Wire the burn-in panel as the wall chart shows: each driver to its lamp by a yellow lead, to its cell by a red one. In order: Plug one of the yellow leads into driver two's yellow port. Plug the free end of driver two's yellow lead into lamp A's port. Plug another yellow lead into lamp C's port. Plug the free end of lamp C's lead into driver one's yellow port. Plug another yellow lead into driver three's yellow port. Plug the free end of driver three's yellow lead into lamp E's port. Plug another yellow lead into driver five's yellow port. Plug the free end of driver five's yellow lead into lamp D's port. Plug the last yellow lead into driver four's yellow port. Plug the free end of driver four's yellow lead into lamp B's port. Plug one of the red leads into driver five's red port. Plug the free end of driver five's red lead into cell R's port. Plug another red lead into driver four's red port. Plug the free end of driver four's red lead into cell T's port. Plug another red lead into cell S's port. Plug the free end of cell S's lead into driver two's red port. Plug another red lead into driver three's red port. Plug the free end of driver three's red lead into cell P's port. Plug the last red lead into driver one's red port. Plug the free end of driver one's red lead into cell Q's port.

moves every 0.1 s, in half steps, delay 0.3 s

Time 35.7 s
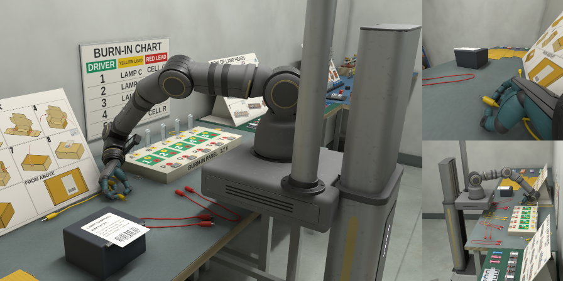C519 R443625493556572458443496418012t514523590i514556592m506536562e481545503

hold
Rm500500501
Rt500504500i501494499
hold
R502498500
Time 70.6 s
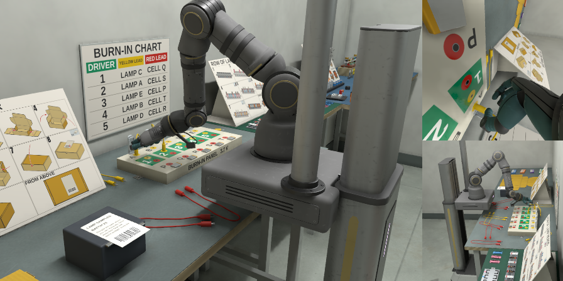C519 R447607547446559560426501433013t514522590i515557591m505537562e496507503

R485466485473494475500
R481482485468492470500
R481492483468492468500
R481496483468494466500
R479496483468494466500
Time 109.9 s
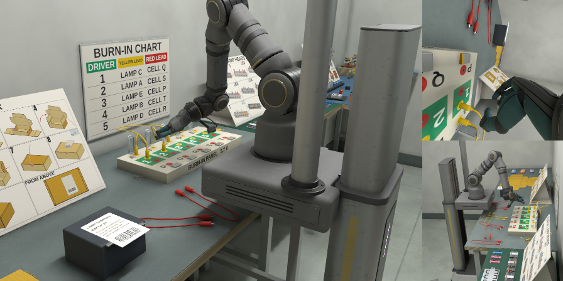C519 R462596543423560519468490406012t514522591i514557591m506536562e510503521

R494474502492498454500
R494490502494498454500
R494494502494498454500
R494496502494498456500
R494496502494498462500
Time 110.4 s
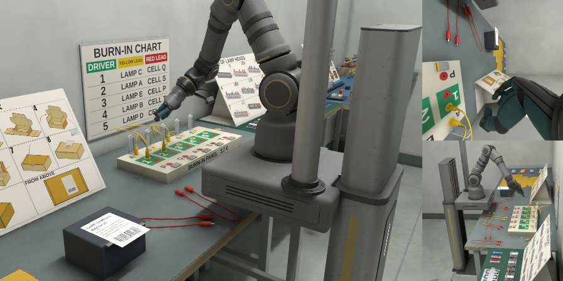C519 R462585543442580515468495405012t514522591i514557591m506536562e517493510

R496498502495498472500
R498500502497498482500
hold
hold
hold
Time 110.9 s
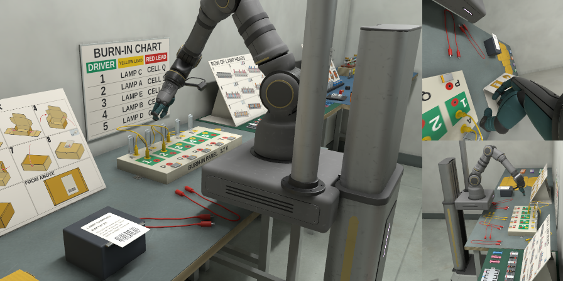C519 R462584543467594511469500405012t514522591i514557591m506536562e513494508

B499500500
B493499500
B481497500
B467495500
B454493500
B444492500
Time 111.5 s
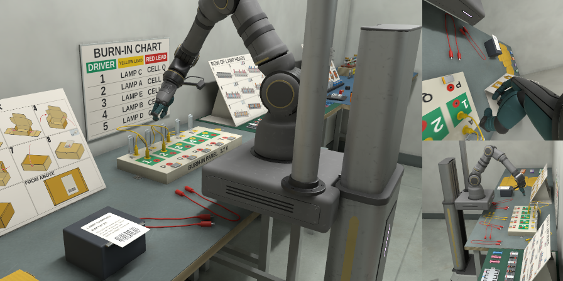C519 R462585543469595511469501405012t514522591i514557591m506536562e513495507

B438491499
B434491499
B434491500
B437491500
B444492500
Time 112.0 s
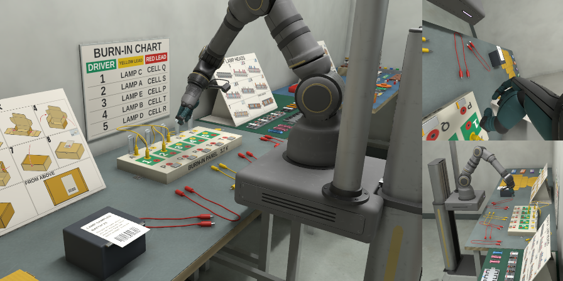C519 R484584533469594511469501405012t514522591i514557591m506536562e535495498

B454493500
B467495500
B481497500
hold
hold
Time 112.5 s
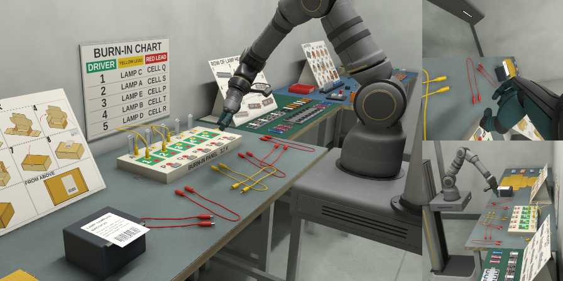C519 R512584520469594511469501405012t514522591i514557591m506536562e562495486

hold
hold
hold
hold
hold
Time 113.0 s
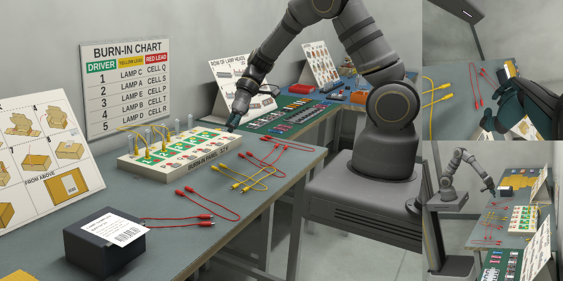C519 R515585519469594511469501405012t514522591i514557591m506536562e567495484

R500500502500504498500
R498500502498510494500
R494498502495522488500
R490498504493532484500
R484498509491538482500
R481498515489542481500
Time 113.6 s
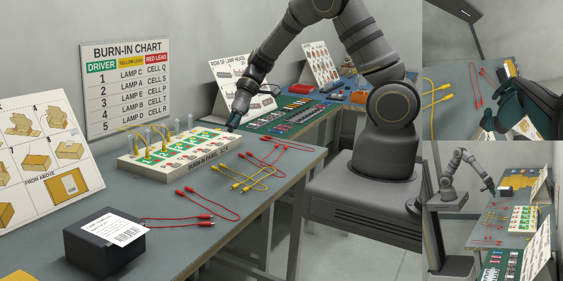C519 R515585519471595511466501406012t514522591i514557591m506536562e567495483

R477498519487542481500
R475500521485544481500
R473500521485542483500
R473500523483542485500
R475498523483542485500
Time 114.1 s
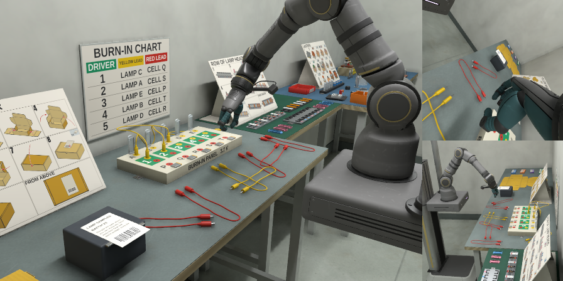C519 R512584521488599510440501420012t514522591i514557591m506536562e565495483

R477498523481544487500
R481500521481544487500
R487500517481544489500
R495500512479542489500
R502500506480542491500
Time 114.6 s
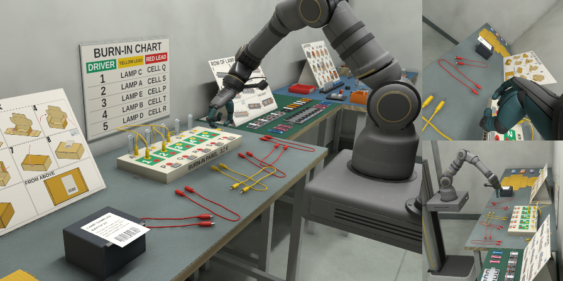C519 R507584526501600498418500443012t514522591i514557591m506536562e560499484

R512500501478542493500
R520500495478544495500
R530500491478544495500
R537500484478542497500
R545500480476542497500
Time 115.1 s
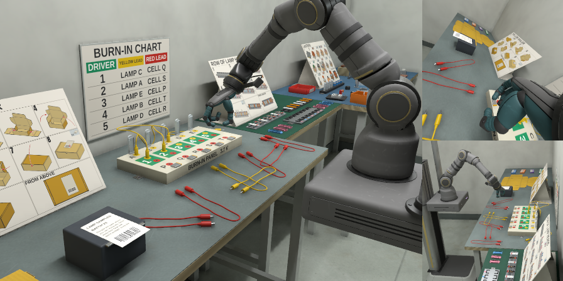C519 R507584527506598482404500471012t514522591i514557591m506536562e559501485

R551500475476542499500
R557508473476542501500
R559518471476542501500
R559538471476542503500
R557558473476542505500
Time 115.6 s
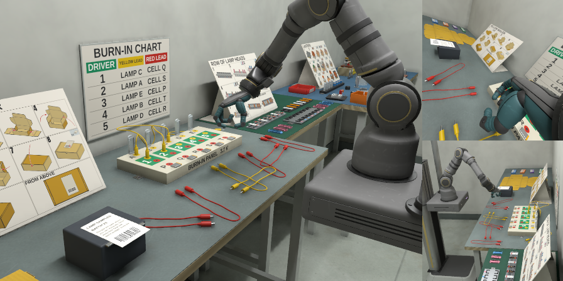C519 R516584522498593464400500504012t514522591i514557591m506536562e565496483

R553580475478542507500
R547594478478542507500
R537598482478542507500
R527592489480540509500
R518578493486532509500e456562550
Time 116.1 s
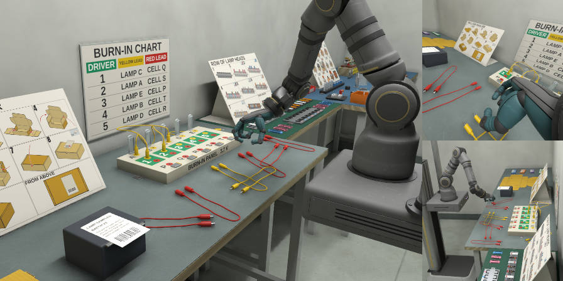C519 R527595516481585451406499535012t514522591i514557591m506536562e568494484

R510564498490522506500
R504544500
R500528502
R500514500500502500500
R500506500
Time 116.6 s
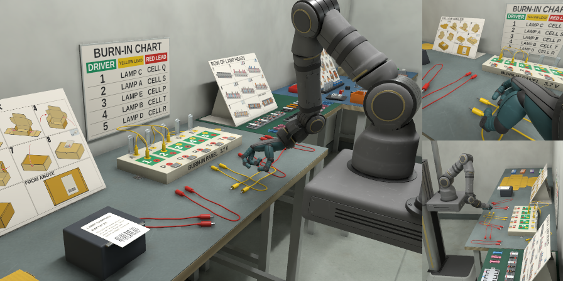C519 R532613513465578448417500556012t514522591i514557591m506536562e559505495

hold
hold
R493506488
R487514477
R482524467
R482530469502500498500
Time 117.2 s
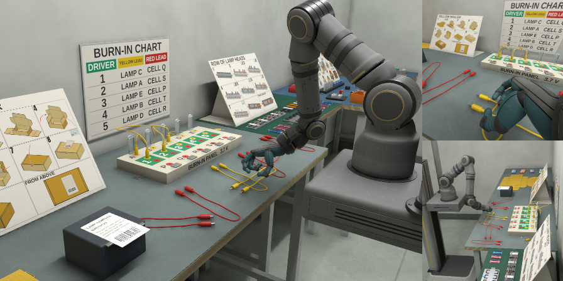C519 R531615513464578448418500558012t514522591i514557591m506536562e558509498

R487532475
R491532484
R496528492500502500500
R500524498
R500518500
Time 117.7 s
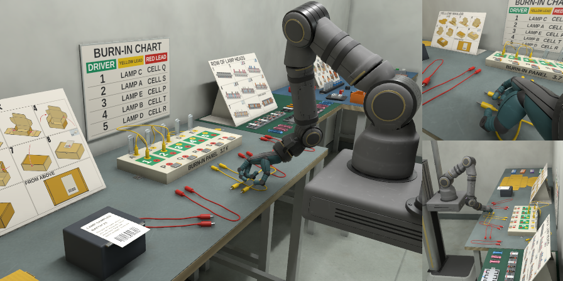C519 R529620508464578449418500557012t514522591i514557591m506536562e555512497

R500512500
R500508500
hold
Rm499501501
hold
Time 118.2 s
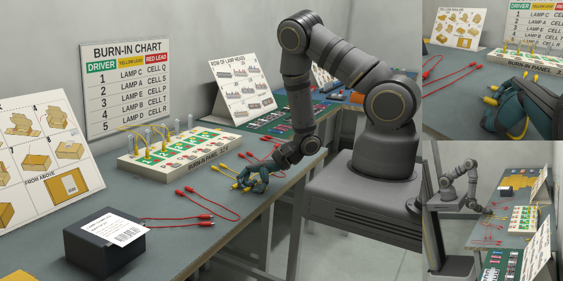C519 R528625506464578449419500558012t514522591i514557591m506536562e553516499

hold
Rt499501500m500500502
Ri500499500
R500500500t500505500i501495500m500500501
R500498500i500495500
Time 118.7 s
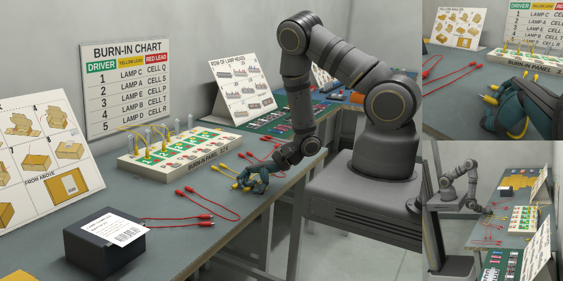C519 R528626507464578449419500558012t515522591i515556591m505537562e552516499

R500496500i499500500
Ri499502500
Rt500501500
Rt500501500
Rt500502500
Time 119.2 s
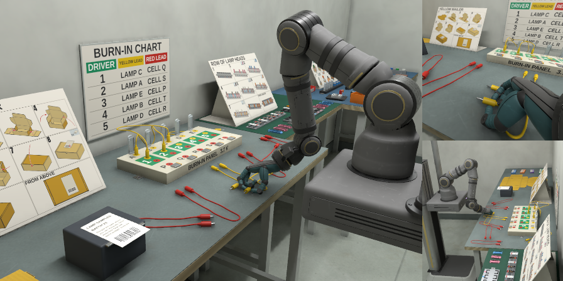C519 R528625506464578449419500558006t515526591i515553592m505536562e553516499

Rt500502500
Rt500503500
hold
R500496502
R500492502t500501500
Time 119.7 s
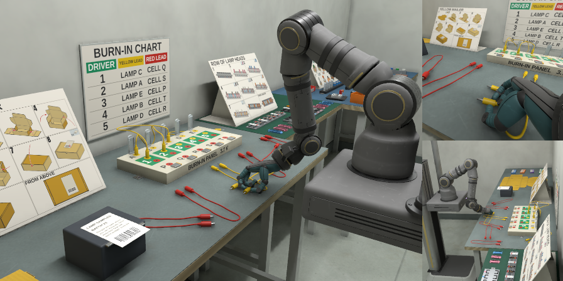C519 R528625506464578449419500558005t515529591i514556592m505537563e553516499

R500484502t500502500
R498474500
R498464500t500502500
R500460500t500502500e515464477
R500460500t500502500
R500466500t500502500
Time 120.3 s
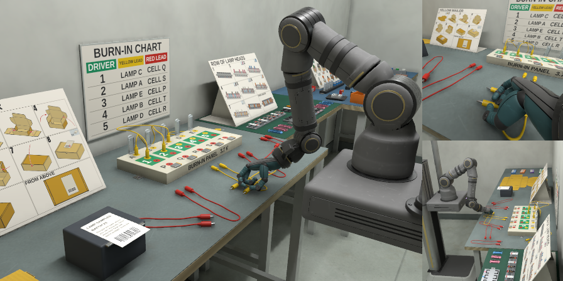C519 R528623507464578449419500558002t515532591i514556592m505537563e554514498

R500474500t500502500
R500482502t500503500
R500490502t499499499i500499499
Rt501506495i502491496m500500498
Rt500502500i501497500m501500500
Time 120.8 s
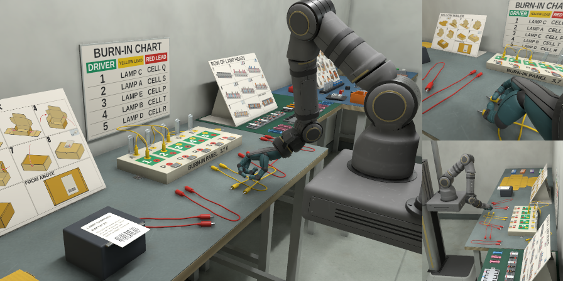C519 R528615506464578449419500558000t515534591i514556592m505537563e557507493

Ri500496501
Rt499499502i500497502m500500501
hold
R500508500i501495500
R500520500i501495500
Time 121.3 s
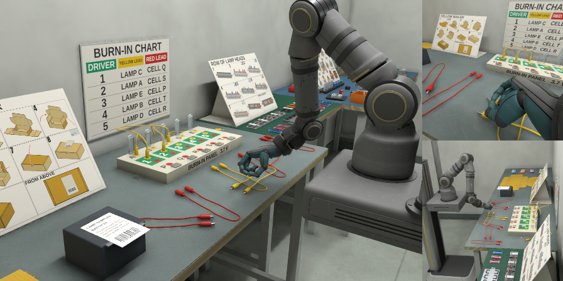C519 R528614506464578449419500558000t515538590i515551591m506537562e558506493

R500538502i500495500
R500552502t500503498i500497498m500500499
R500552502m500500498
R500540500m500500497
R500524502t501503499m500500497
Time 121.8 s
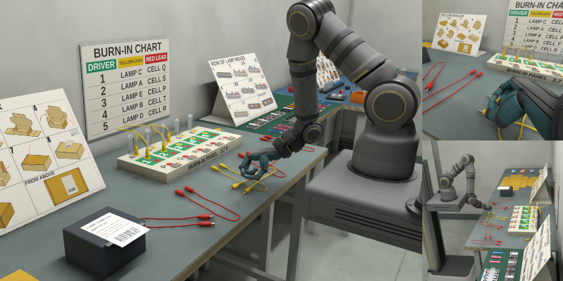C519 R528617506464578449419500558000t514536591i516546593m505537562e556508495

Rt501507497i501493497
Rt502514493i503487493m500500498
Rt503519488i504482488m500500497
hold
Rm500500497
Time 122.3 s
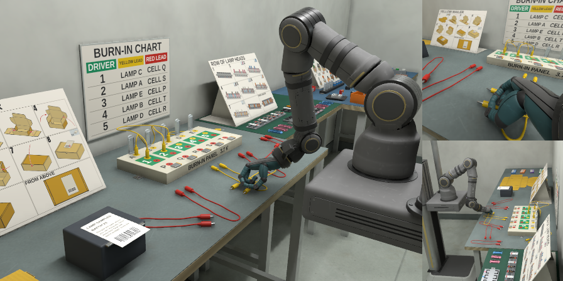C519 R528623507463578449419499558000t515537589i516546590m505537559e553515498

R498500502500500500500
Rm500500498
Rm500501498
hold
hold
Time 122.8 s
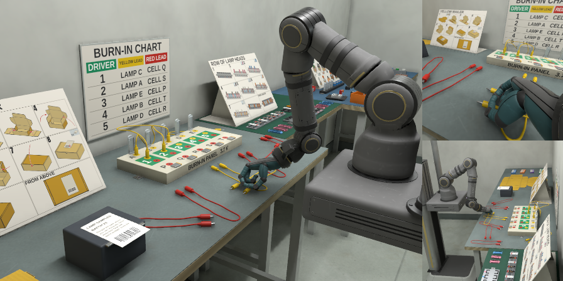C519 R528623507463578450419499558000t516538589i516545591m505537555e553514498

R500500500t503518486
Rm500500499
Rt503517486i504483487
Ri504484487
Rt503516486
hold
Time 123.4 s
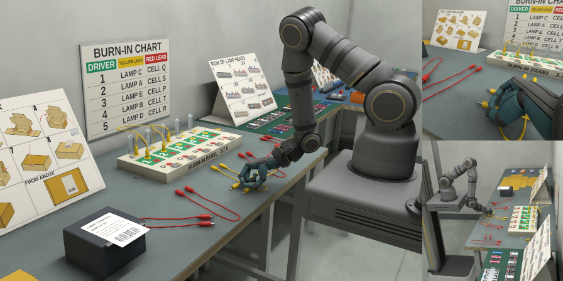C519 R528623507463578450419499558000t515538590i516545591m505538553e554514498

Rt503515486i504485487
hold
Rt503514486i504486487
Rt503512489i504489490m500500501
R500498502t500500496i501499496m500499504
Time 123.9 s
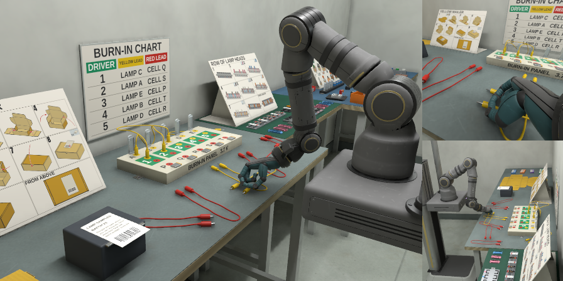C519 R528623507463578450419499558000t515538589i516545591m505538552e554514498

Rt499486501i499511501m500500506
Rt499480503i499516503m500499506
Rt499483503i499513503
Rt499491501m500500505
Rt500498500i499500500
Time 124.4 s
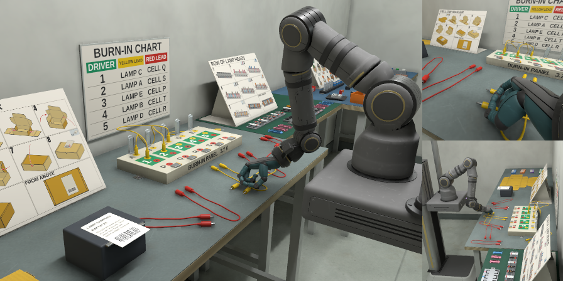C519 R528623507463578450419499558000t515532588i516550589m505537557e554514498

Rt500501500
R500504500
R502514498i500499500
R504508498498500498500t500501500i500499500
R504490498i500499500
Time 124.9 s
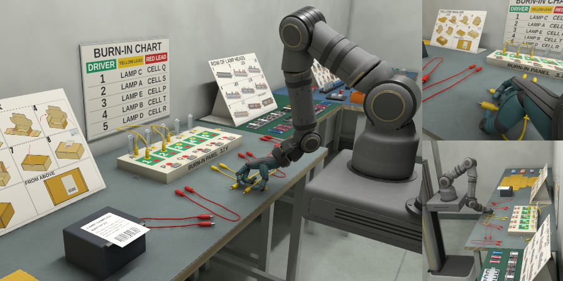C519 R528623507463578450419499558016t514520590i514559592m505537563e554514498

R502468500i500499500
R500456500t500501501
R500458502i500499500
R500466502t500501500i500499500
R500478502
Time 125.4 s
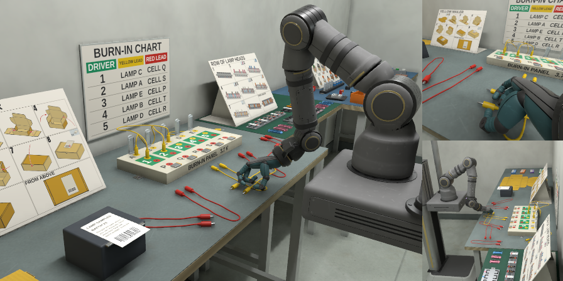C519 R528621506464578449419500558014t514521590i514558592m505537563e554513498

hold
hold
hold
R496506500506494500500
R494514500512490497500
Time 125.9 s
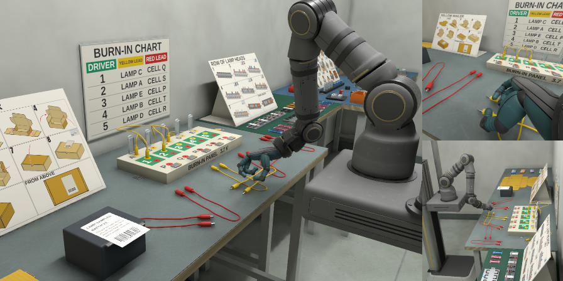C519 R528616507464578449419500558012t514522590i514557592m505537563e558507495

R494524500516486497500
R496528500514486497500
R496530500512488499500
R498530500
R498528500504496500500
R500524502
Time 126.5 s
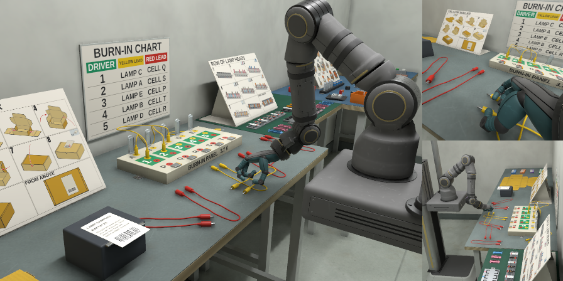C519 R528619507468582453415497552012t514522590i514557592m505537563e556509495

R500518502
R500512502
hold
R500502500
hold
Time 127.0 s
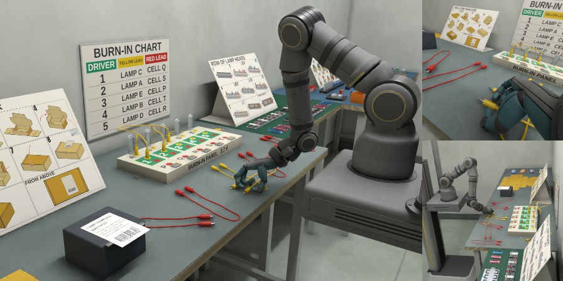C519 R527625507470584454413496549012t514522590i514557592m505537563e553514497

Rt500500501
hold
Rt500502501i500497500
Rt500504500i501495500
R498498500t500504500i501495500
